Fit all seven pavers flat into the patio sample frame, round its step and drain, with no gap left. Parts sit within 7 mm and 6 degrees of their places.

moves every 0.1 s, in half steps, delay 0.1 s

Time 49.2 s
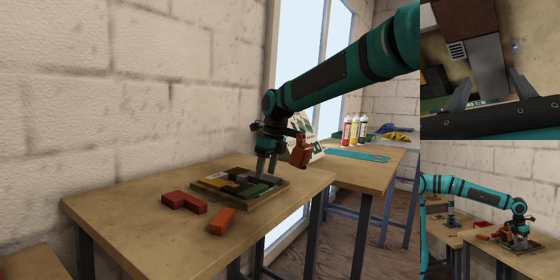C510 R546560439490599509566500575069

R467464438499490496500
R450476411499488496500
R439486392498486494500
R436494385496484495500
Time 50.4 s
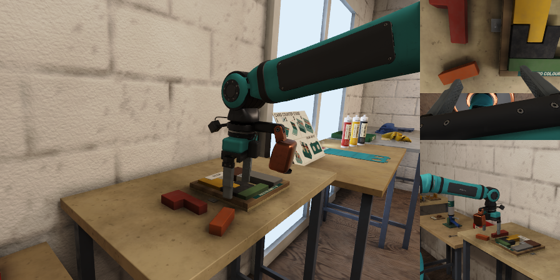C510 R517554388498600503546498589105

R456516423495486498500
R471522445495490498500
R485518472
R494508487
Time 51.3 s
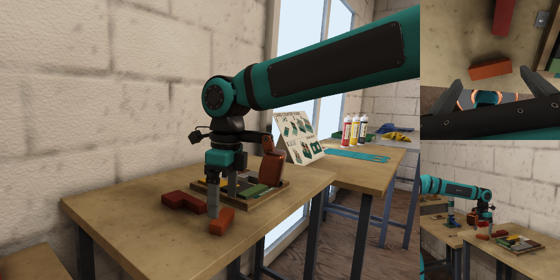C510 R509558375500600500540500592105

R502532499
R500532500
R500526500
R501516497
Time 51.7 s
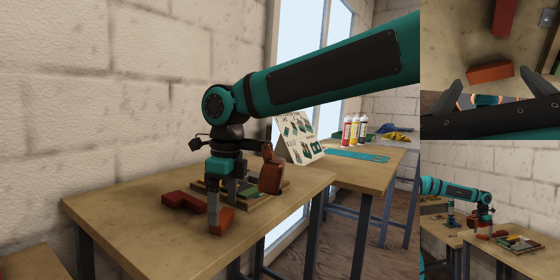C510 R509563375500600500540500592105

hold
hold
hold
R500498500500498500460
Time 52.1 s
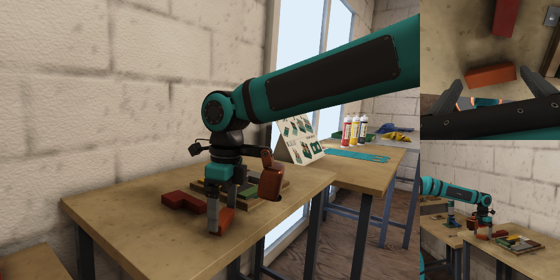C510 R509565374500600500540500592105

R500498500500498500460
R502498499500500500460
R502498499501500502490
R502498499501500502490
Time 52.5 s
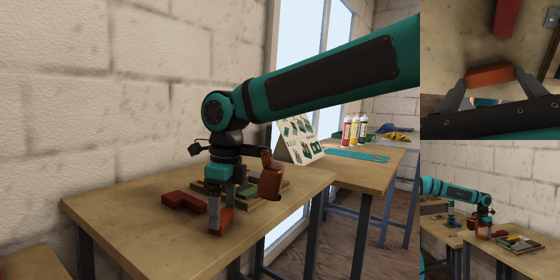C510 R509565375500600500539500592088

R502488499500500500490
R502476499
R502458499
R503446501500498500500
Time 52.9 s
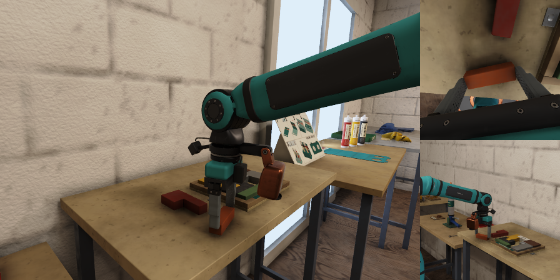C510 R509563375500600500539500592088

R512440519500486500500
R523444540500472500500
R541460570500456500500
R552476592500446500500
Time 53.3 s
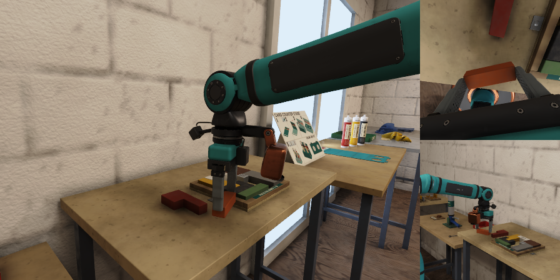C510 R511554378500600500532500595088

R559488607502438499500
R561496609502436500500
R562498610504434500500
R563498610502434500500
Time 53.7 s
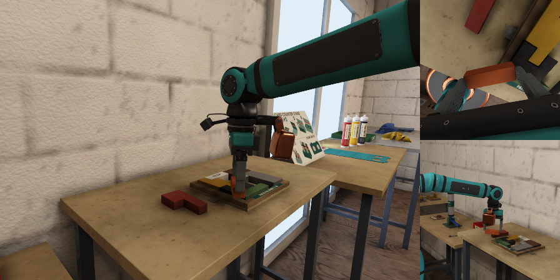C510 R521551397499600499492501600088

R564498611502434498500
R562498610502436499500
R559504603503436499500
R553508593503436499500
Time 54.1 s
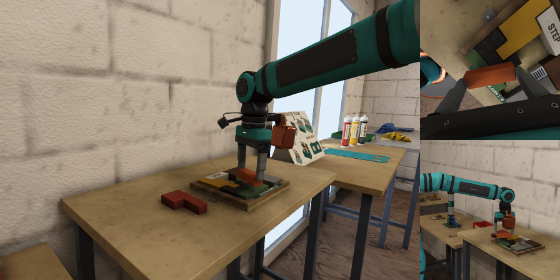C510 R531551414499600499458500591088

R542516574503444499500
R529520551503456500500
R516516525503474500500
R506508508
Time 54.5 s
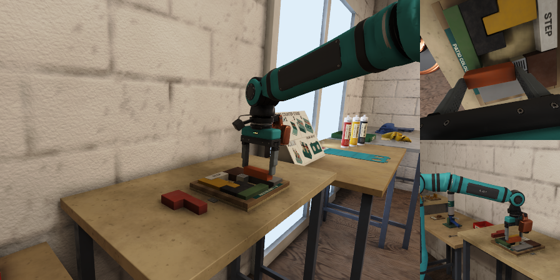C510 R539554429499600500429500571088

hold
R500498497500500500500
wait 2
R501500499
R501506499
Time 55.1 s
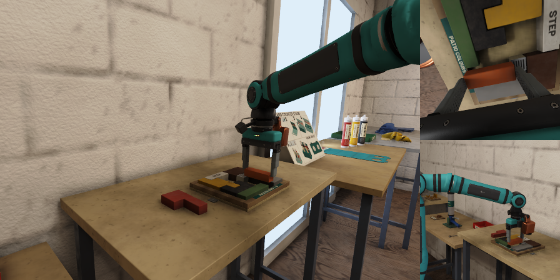C510 R539555430499600500426499567088

R501510499
R500512497
R500510497
R500510497
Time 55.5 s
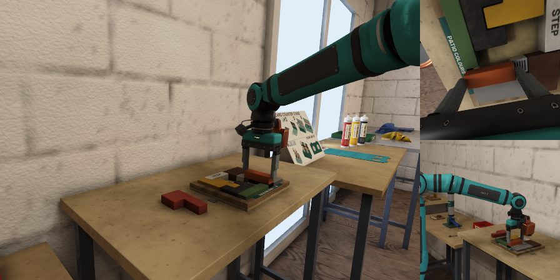C510 R540557430499600500426499567088

R501510499
R501510499
R500510497
R500510497
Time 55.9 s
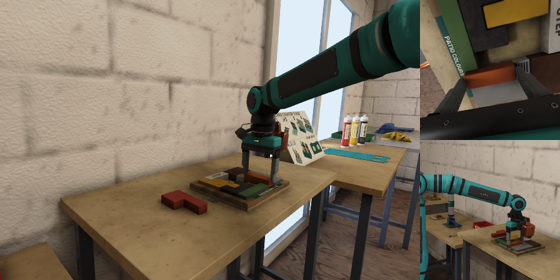C510 R540560430499600500426499567088

hold
R501502499
hold
hold
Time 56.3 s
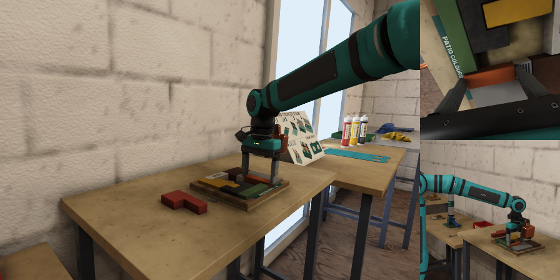C510 R540561430499600500426499567088

R500498497500500500510
hold
hold
hold
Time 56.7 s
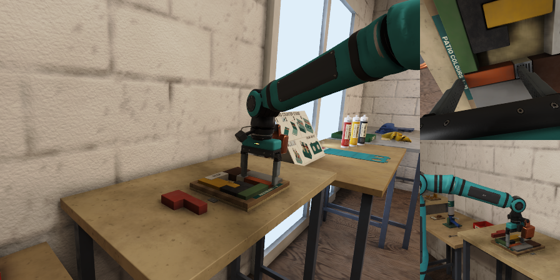C510 R540561430499600500426500567098

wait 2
R500488497
R499478496500496500477
R486466491500484500500
R470460481500466500500
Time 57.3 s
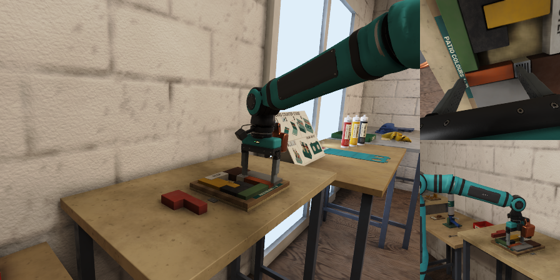C510 R539560430499600500425500566082

R438464464500446500500
R409474446500432500500
R390488434500424500500
R383494432500422500500
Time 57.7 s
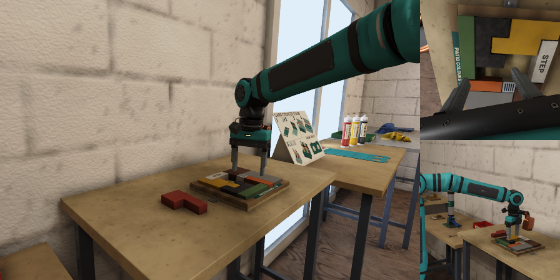C510 R525554422500600500405500532075

R384498432500420500500
R383498431500420500500
R382498432500420502500
R383498431500420502500
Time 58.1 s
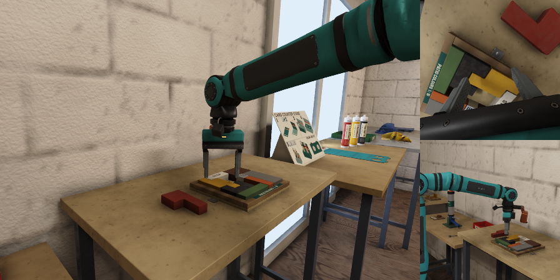C510 R507554412501600500401501490075

R389502435498420502500
R400508442498422501500
R421516455499434502500
R445520468499448502500
